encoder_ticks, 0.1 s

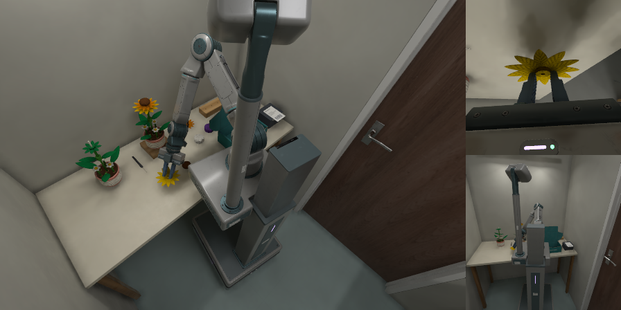R joints 4 56 43 137 31 5 47, 239 295 74, -37 49 -79, -80 -60 0, 22. Torso joints 601. Base. Camera -379 415 1019, 48 -38 -79, -54 -84 8
2098,2684,2537,3612,2404,2100,2588,22,601,0,0,2048

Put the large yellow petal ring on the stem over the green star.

2055,2579,2558,3581,2457,2177,2656,13,601,0,0,2048
